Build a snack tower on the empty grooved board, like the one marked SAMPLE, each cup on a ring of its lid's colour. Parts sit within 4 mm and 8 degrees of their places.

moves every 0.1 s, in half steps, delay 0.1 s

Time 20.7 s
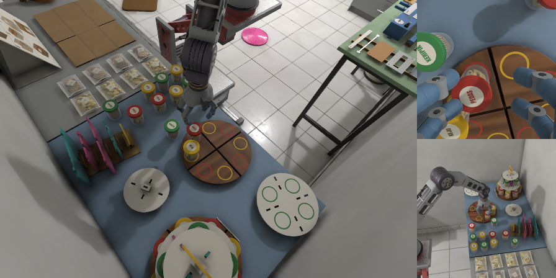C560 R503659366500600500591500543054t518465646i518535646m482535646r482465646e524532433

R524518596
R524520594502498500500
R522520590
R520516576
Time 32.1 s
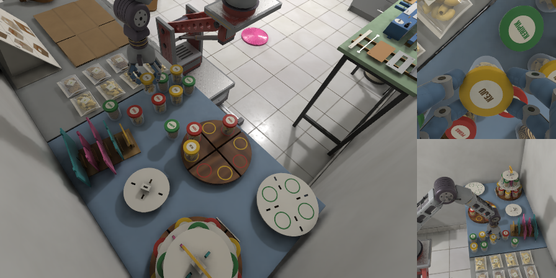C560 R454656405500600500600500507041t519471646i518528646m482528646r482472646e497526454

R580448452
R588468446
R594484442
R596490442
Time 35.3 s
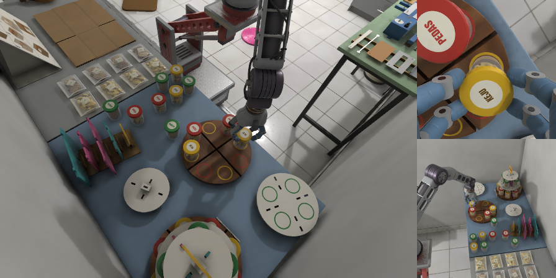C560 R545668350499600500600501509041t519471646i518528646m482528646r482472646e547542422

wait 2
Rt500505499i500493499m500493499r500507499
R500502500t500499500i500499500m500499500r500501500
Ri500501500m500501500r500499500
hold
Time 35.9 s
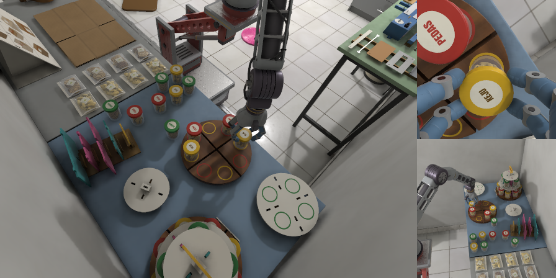C560 R545668350499600500600501509042t519470646i518529647m482529646r482471646e547542422

Rt500499500i500501500m500501500r500499500
Ri500501500m500501500
Rt500496500i500504500m500504500r500496500
Rm500504500
Rt500498500
Rt500499500i500502500
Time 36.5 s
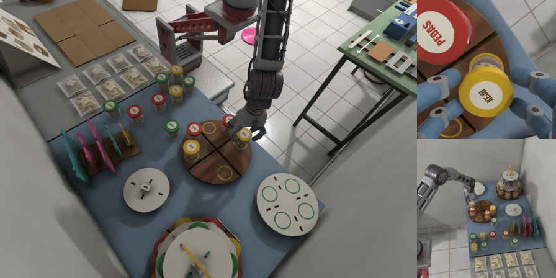C560 R545668350499600500600501509052t519466646i518533646m482534646r482466646e547543422

R500486500
R498460502r500499500
R480446506
R446450514
R416466520
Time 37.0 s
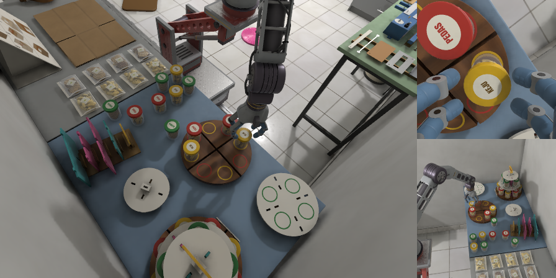C560 R544663351499600500600501509053t519466646i518534646m482534646r482466646e547538425

R400484526500498500500
R396500526
R394506526
R394508526500498502500
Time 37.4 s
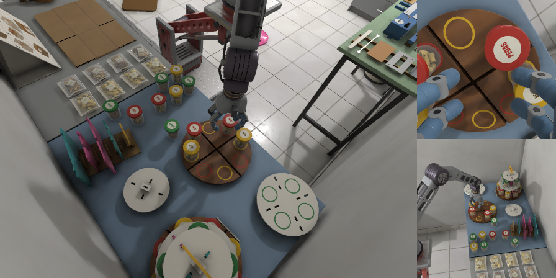C560 R524658356500600499599500510053t519466646i518534646m482534646r482465646e536534429

R396510526
R396510526500498500500
R394510526
R394510528502498500500
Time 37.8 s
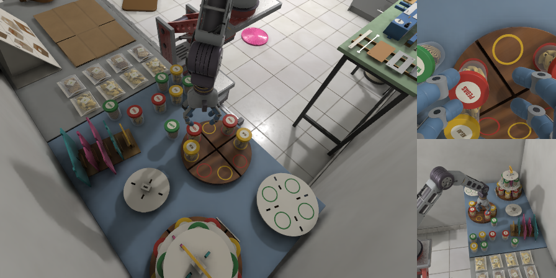C560 R503659361500600499599500511053t519466646i518534646m482534646r482465646e524535431

R396510528
R396510526500498502500
R396508526
R396510526
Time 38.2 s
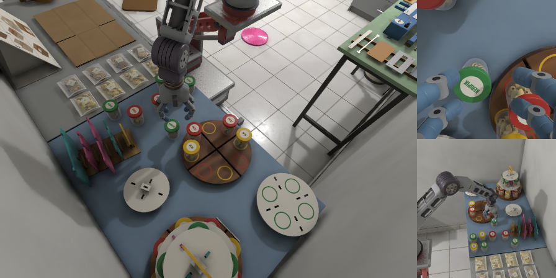C560 R481661367500600500599500513053t519466646i518534646m482534646r482465646e512538433

R394510526500498500500
R396510528
R396508528
R406508524500498502500
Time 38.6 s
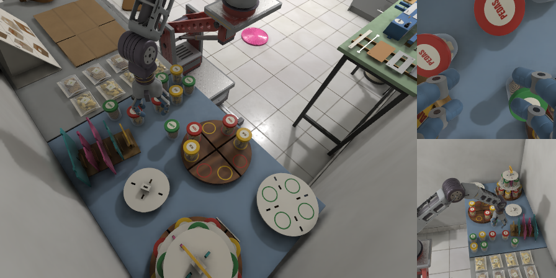C560 R460663372500600500599500514053t519466646i518534646m482534646r482465646e500543436

R422506518
R448506514
hold
R494500500500500500500
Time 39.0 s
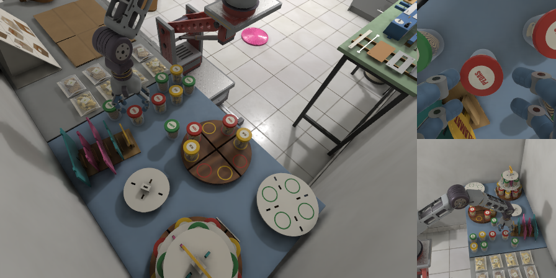C560 R444665376500600500599500515053t519466646i518534646m482534646r482465646e492548439

hold
R500500500
R502510500
R500526500
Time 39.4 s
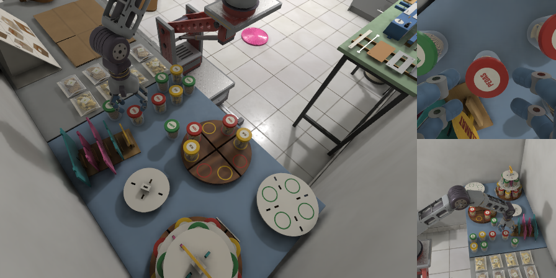C560 R443665377500600500599500515053t519466646i518534646m482534646r482465646e491549439

R500540500
R500540500
R500532500
hold
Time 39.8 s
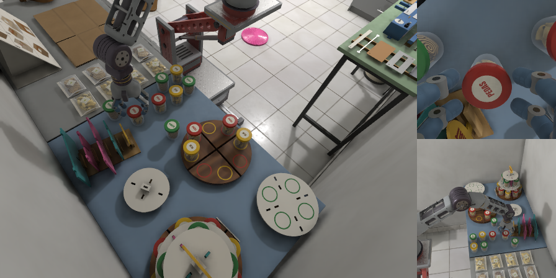C560 R443672377500600500599500515053t519466646i518534646m482534646r482465646e490553437

hold
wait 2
Rt500503500i500497500m500497500r500503500
Rt500504500i500495500m500495500r500505500
Rt500504500
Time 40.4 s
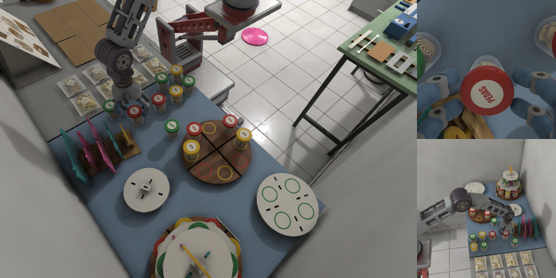C560 R443673377500600500599500515050t519467646i518533646m482533646r482466646e490554437

Rt500504500i500495500m500496500r500505500
Rt500504500i500495500m500496500r500505500
Rt499500500i500499500m500499500r500501500
Rt500504499i500493498m500493498r500507498
Rt500508498i500487497m500487497r500512497
Rt500510497i500484496m500485496r500515496
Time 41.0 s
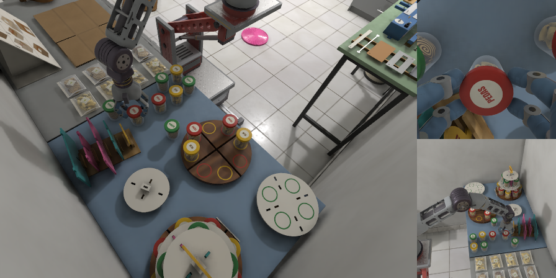C560 R443673377500600500599500515044t518470646i518530647m482530647r482470647e490554437

Rt500510498
R500488500i500486497
R500466500
R506440496
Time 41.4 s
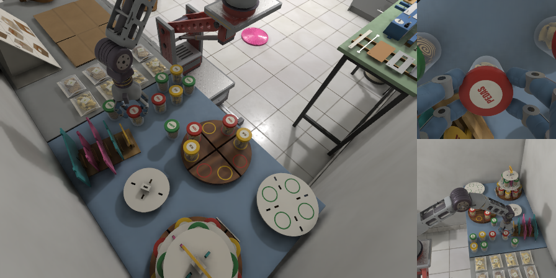C560 R443673377500600500599500515041t519471646i518528646m482528646r482471646e490553437

R516418488
R536416472
R554428456
R572450442
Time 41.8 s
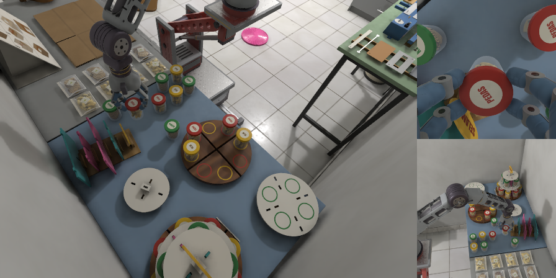C560 R446658374500600500599500515041t519471646i518528646m482528646r482471646e494545439

R580466434500502500500
R584478432
R584486430
R586488430
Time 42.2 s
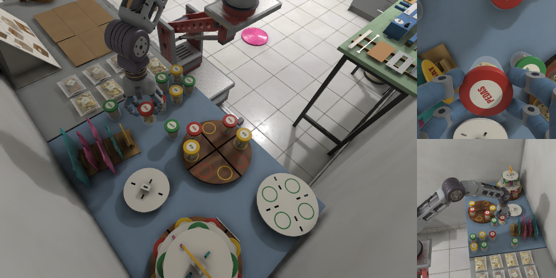C560 R462650361499600500599501514041t519471646i518528646m482528646r482471646e504543434

R586488430
R584486432500502498500
R584488432
R586488430
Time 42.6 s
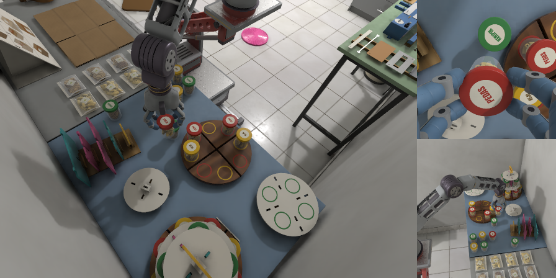C560 R479647347499600500599501513041t519471646i518528646m482528646r482471646e513547427

R586490430
R584490430
R584494432500502500500
R574502440
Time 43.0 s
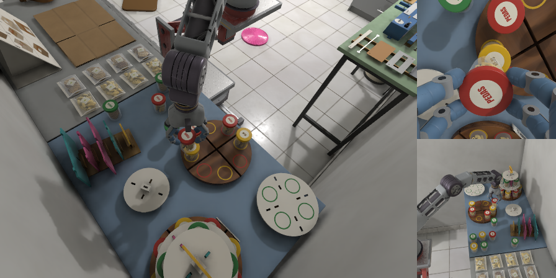C560 R497645332500600500599500513041t519471646i518528646m482528646r482471646e522555420

R558512454
R534514472
R516510488
R502502498
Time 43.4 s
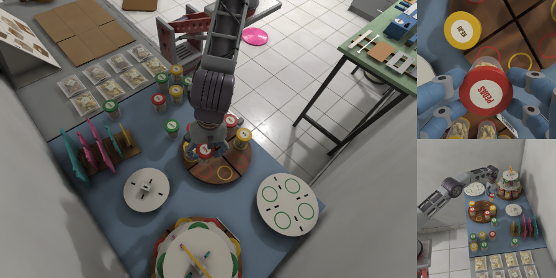C560 R509646322499600501599501512041t519471646i518528646m482528646r482471646e529567414

hold
hold
R500522500
R500548500
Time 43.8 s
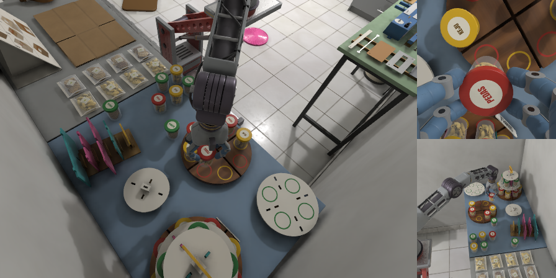C560 R509647322499600500599501512041t519471646i518528646m482528646r482471646e529567413

R500572500
R500576500
R500570500
R500552500
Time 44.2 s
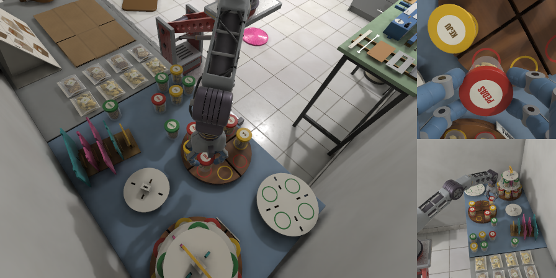C560 R509659322499600500599500512041t519471646i518528646m482528646r482471646e529573412

R500534498
R500522500
R500512500
hold
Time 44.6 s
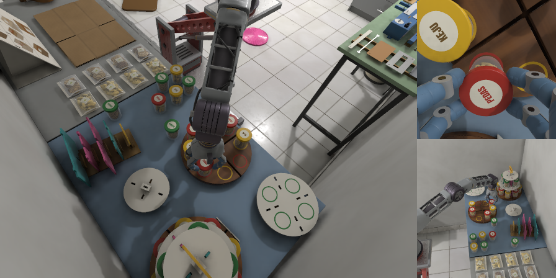C560 R510668322499600500599500512041t519471646i518528646m482528646r482471646e528577411

hold
Rt500507498i500489497m500490498r500511498
Rt500502499i500496499m500497499r500504499
Rt500499500i500501500m500501500r500499500
hold
Rt500499500r500499500
Rt500499500i500501500m500501500r500499500
Rt500497500i500503500m500503500r500497500
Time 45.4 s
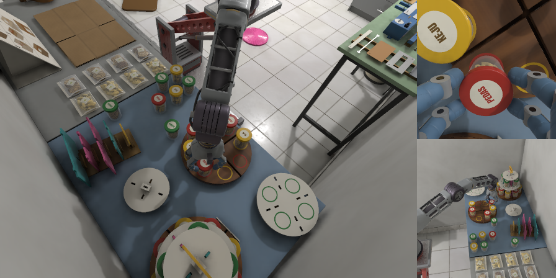C560 R510668322499600500599501512045t519469646i518530647m482530646r482469646e528578411

Rt500496500i500505500m500505500r500496500
Rt500497500i500503500m500503500r500497500
Ri500503500m500502500
R500496500
R500474500i500501500
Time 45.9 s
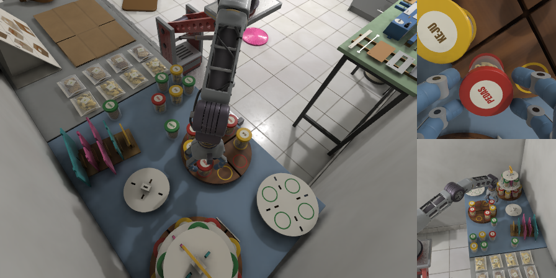C560 R509668322499600500599501512052t519466646i518534646m482533646r482466646e528578411

R496452506t499499500m500501500
R478446532500504500500
R458458562500508500500
R446476584500512500500
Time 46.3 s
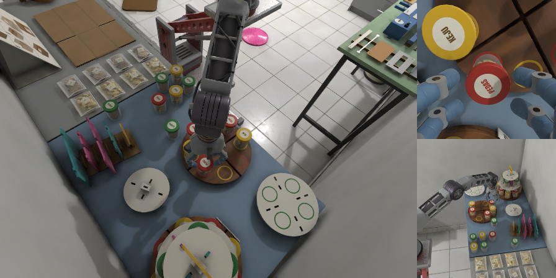C560 R508661324499600500599501511054t518465646i518535646m482534646r482466646e528569413

R444496590502512500500
R440508592502512500500
R438510590500512500500
R440510592500512500500
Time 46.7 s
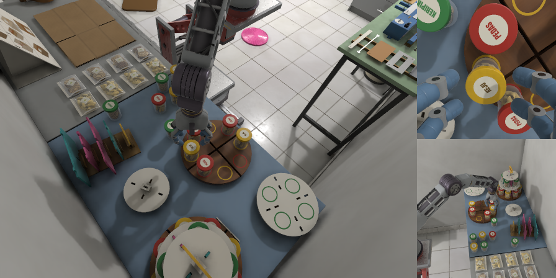C560 R498658340499600500600501504054t518465646i518535646m482534646r482466646e521550422

R440512592500510500500
R440512590502510500500
R440512590502512500500
R440512590500512500500
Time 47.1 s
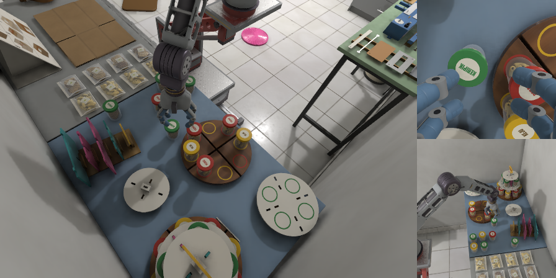C560 R484661361500600500600500495054t518465646i518535646m482534646r482466646e514540431

R440512592500512500500
R440512590502512502500
R442512588502510502500
R450508574500508500500
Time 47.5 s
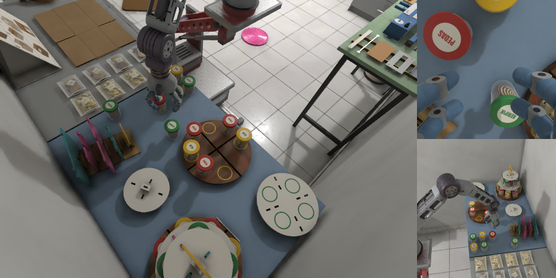C560 R472663380500600500599500486054t518465646i518535646m482534646r482466646e506534439

R462506558500508500500
R480504532
R492502512
hold
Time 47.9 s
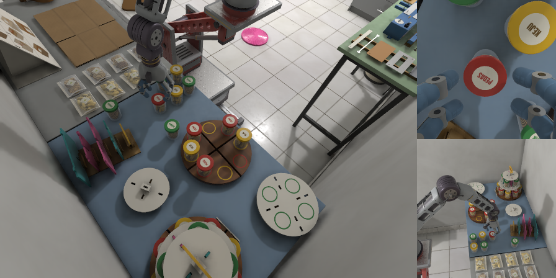C560 R464665392500600500598500481054t518465646i518535646m482534646r482466646e501532445

R500500500
R500504500
R500518500
R500534500
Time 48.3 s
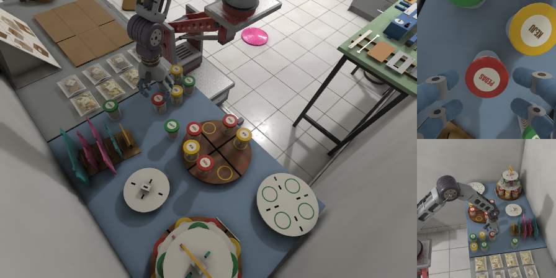C560 R464665392499600500598501481054t518465646i518535646m482534646r482466646e501532445

R500540500
R500538500
R500522500
hold
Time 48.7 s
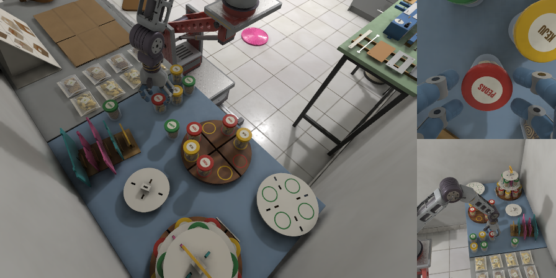C560 R464672392500600500598500481054t518465646i518535646m482534646r482466646e499536442

R500500500
hold
Rt500501500i500498500m500499500r500501500
Rt500504500i500495500m500496500r500504500
hold
Rt500504500i500495500m500496500r500504500
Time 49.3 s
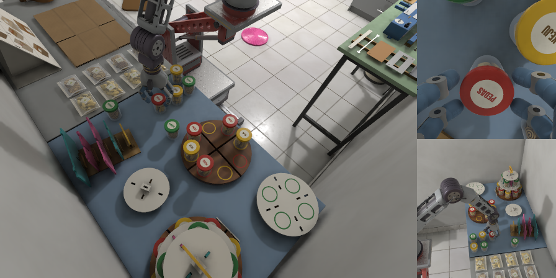C560 R464673393499600500598501481051t518466646i518533647m482533646r482467646e499537442

Rt500504500i500495500m500496500r500504500
Rt500504500i500499500r500504500
Rt500499500m500496501r500499500
Rt500503499i500494498m500496499r500505499
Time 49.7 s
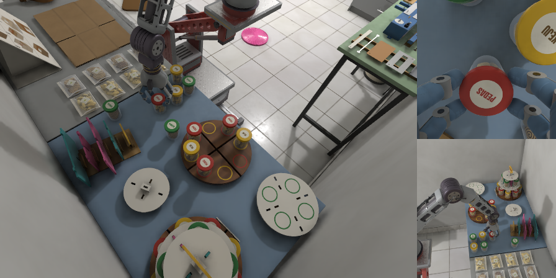C560 R464673393499600500598501481044t518470646i518530647m482530646r482470646e499537442

Rt500507499i500487497m500490498r500511498
Rt500511497i500483496m500486496r500516496
R500496500i500485496
R500476500
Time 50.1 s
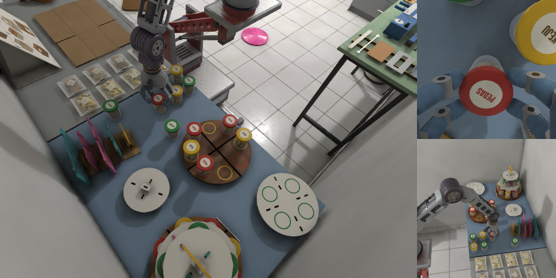C560 R464673393499600500598501481042t518471646i518528646m482528646r482471646e499537442

R502450500
R508422494
R518406486
R538408470
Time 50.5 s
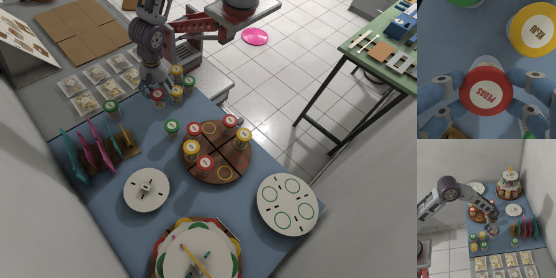C560 R464664392499600500598501481041t518471646i518528646m482528646r482471646e502531445

R560424456
R578448442502502500500
R586468434
R590486430500502498500
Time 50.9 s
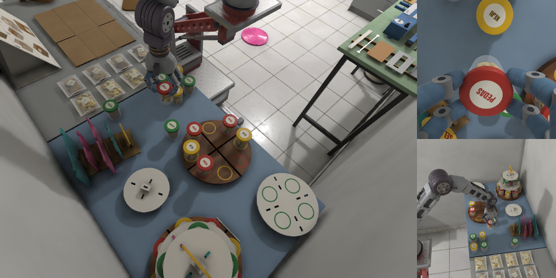C560 R475648384499600500598501481041t518471646i518528646m482528646r482471646e512524447

R590492430
R590494432
R592494430500502500500
R592494430
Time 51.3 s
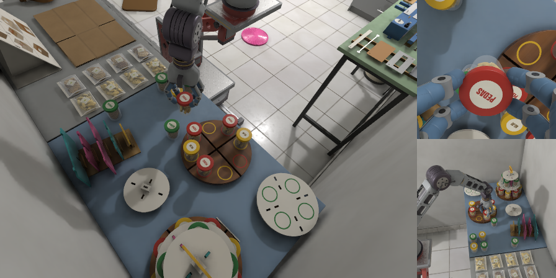C560 R491646371499600500598501480041t518471646i518528646m482528646r482471646e521525440

R592496430
R590494430
R590496430500502498500
R590494430
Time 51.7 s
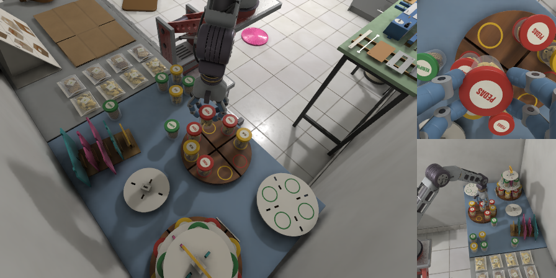C560 R512645355499600501598501479041t518471646i518528646m482528646r482471646e531530433

R590496430498502500500
R590498430
R586502434
R572512446
